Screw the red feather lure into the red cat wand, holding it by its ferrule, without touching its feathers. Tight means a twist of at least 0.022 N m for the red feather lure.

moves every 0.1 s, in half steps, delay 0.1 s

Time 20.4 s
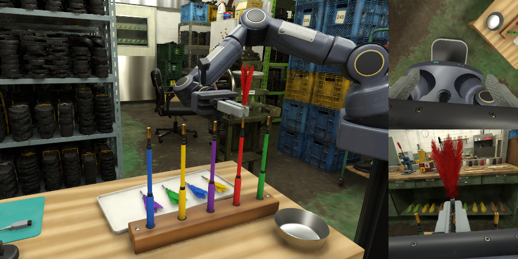C517 R528531386553504415415500447006e547480473 L632455370500600500412500547110e704422385

R502498498500526502500
R502498498500534500500
R502498498500544500500
R502498498500550500500
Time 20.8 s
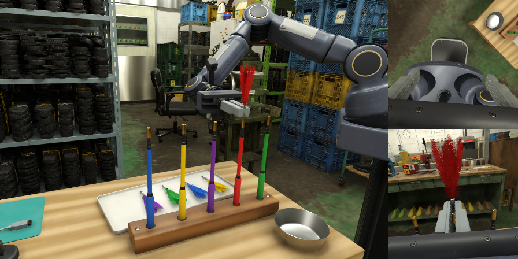C517 R528531386536504407407500464006e551476479 L632455370500600500412500547110e704422385

R502498498502550500500
R502498498502552500500
R502498498500552500500
R502498500500552500500e532538562
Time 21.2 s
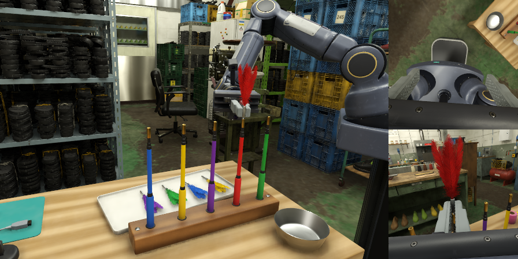C517 R528531386497505400400499503006e560471489 L632455370500600500412500547110e704422385

R502498498500546500500
R502498498500536500500
R504496499500526500500
R504498499500518500500
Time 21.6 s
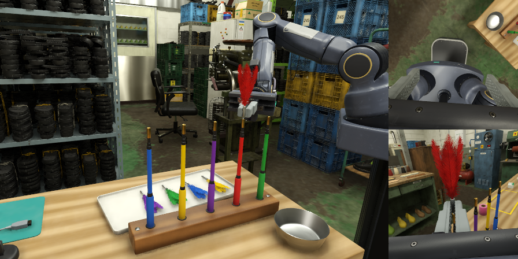C517 R527531386462505408408500538006e564479500 L632455370500600500412500547110e704422385

R504496499500510500500
R504494499
hold
hold
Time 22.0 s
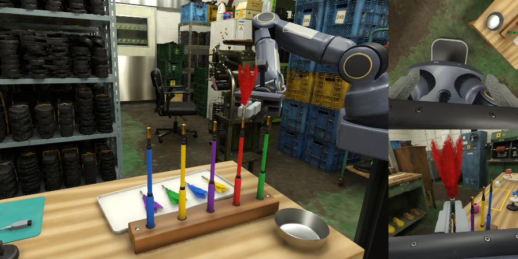C517 R527531386453506412412500547006e564479499 L632455370500600500412500547110e704422385

R504496499498502502512
R502498500
hold
R502498500500496500500
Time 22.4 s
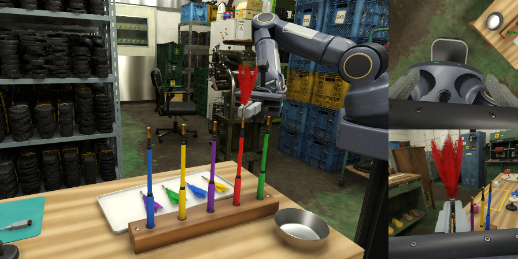C517 R527531386452505412412500548006e563479499 L632455370500600500412500547110e704421385

R502498498507488497500e511490506
R500500498516480493500
R502500500523472491500
R500502500527468489500e513422466
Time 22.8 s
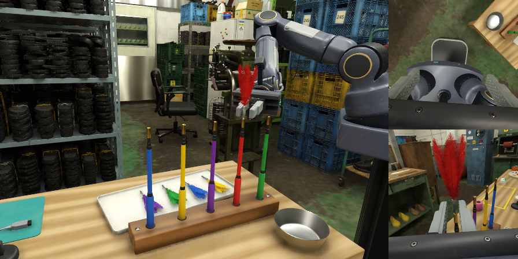C517 R528531386460511409408500540018e565476499 L632455370500600500412500547110e704421385

R500506500533466491500e503376409
R503506497541456492500e502362365
R504502499544448493500
R505500503549440498500
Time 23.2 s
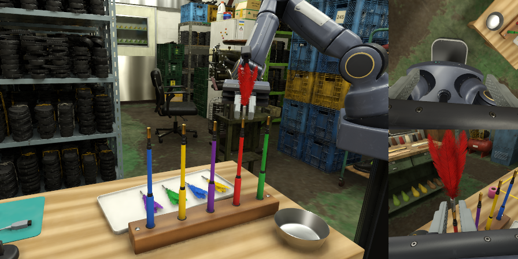C517 R528533386492540409400499508018e568450476 L632455370500600500412500547110e704422385

R505502507552434505500
R503504507549428511500
R501504504542422513500
R502504502530416515500
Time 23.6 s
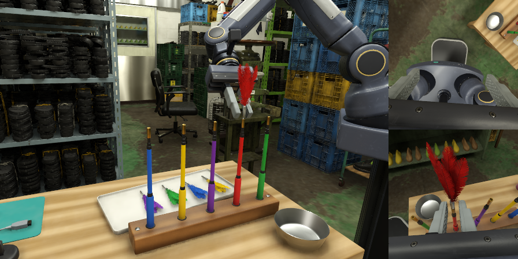C517 R528533387525567430406498466018e565447464 L632455370500600500412500547110e704422385

R503502503518414512500
R504502501509412508500
R504500499503408503500
R505500497500408500500
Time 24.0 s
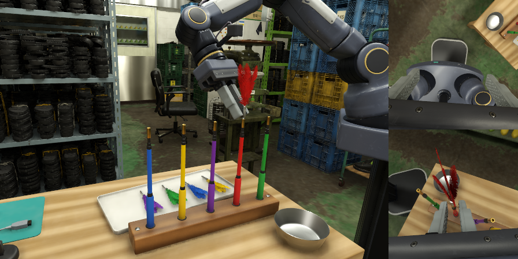C517 R527533387551579466445500416018e554456451 L632455370500600500412500547110e704422385

R505500497500408498500
R507500497500410498500
R507500497500408498500
R507500497500410498500
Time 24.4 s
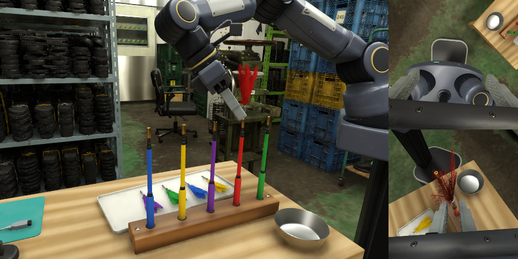C517 R527533387561579506509501400018e548468434 L632455370500600500412500547110e704422385

R507500497500408498500
R506500499500408500500
R506500499500408500500e526476455
R506500499500408500500
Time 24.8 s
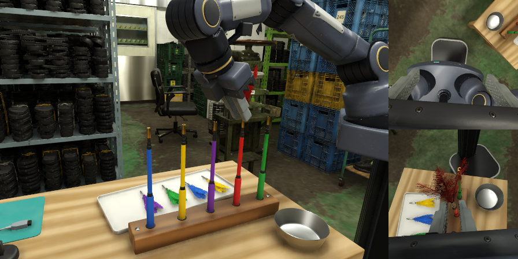C517 R527533386544579543569501428018e550470421 L632455370500600500412500547110e704422385

R506498499500408498500e531458480
R506498501500410498500
R504498501500412500500
R504498501500410500500
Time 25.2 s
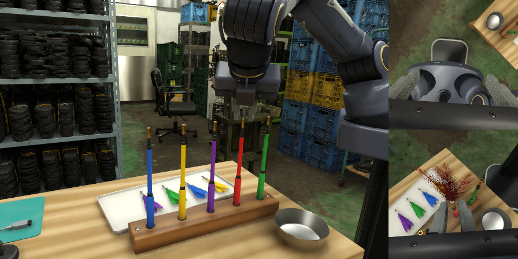C517 R528533386508578562599500488018e556461417 L632455370500600500412500547110e704421385

R504498501500410500500
R506498501500410500500e521456543
R506496501500412500500
R503498503500412500500
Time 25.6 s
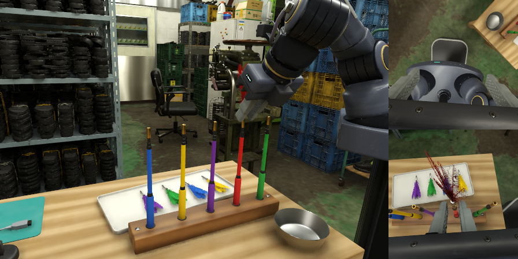C517 R528534386467578553585500553018e561451423 L632455370500600500412500547110e704422385

R504498501500412500500
R504498501500422500500
R503498503500434498482
R503498503500448498500
